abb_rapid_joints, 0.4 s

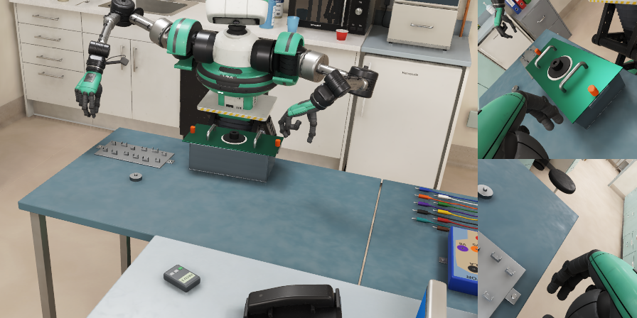R joints 55 113 -53 128 89 -42 19, 409 -399 972, 0 1 -100, 100 9 0, 25, tips 15 27 124, 24 67 126, 6 67 125, -10 40 66, -21 39 59. L joints 92 69 -69 83 124 -101 -79, 460 338 1043, 0 0 -100, 21 98 0, 60, tips 15 -9 125, 24 -84 126, 6 -84 125, -10 -40 66, -21 -39 59. Torso joints 236. Base. Camera 2049 599 1750, -86 -24 -45, -30 95 6
T_ROB_R: MoveAbsJ [55.1,113.3,-53.3,127.6,88.9,-42.2,19.5], vmax, fine, tool0;
T_ROB_R: g_MoveTo 24.8;
T_ROB_R: Set_thumb [14.7,27.3,124.2];
T_ROB_R: Set_index [24.2,67.0,125.6];
T_ROB_R: Set_middle [5.9,67.2,125.4];
T_ROB_R: Set_ring [-9.7,40.2,65.9];
T_ROB_R: Set_little [-21.3,39.3,59.4];
T_ROB_L: MoveAbsJ [92.0,68.6,-68.8,83.0,123.8,-101.3,-79.4], vmax, fine, tool0;
T_ROB_L: g_MoveTo 60.2;
T_ROB_L: Set_thumb [14.9,-9.1,124.6];
T_ROB_L: Set_index [23.7,-84.4,125.5];
T_ROB_L: Set_middle [6.0,-84.1,125.3];
T_ROB_L: Set_ring [-9.9,-40.4,66.2];
T_ROB_L: Set_little [-21.1,-39.1,59.2];
Set_torso [236.3];
Set_base [0.0,0.0,0.0];

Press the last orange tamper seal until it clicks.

Stop;
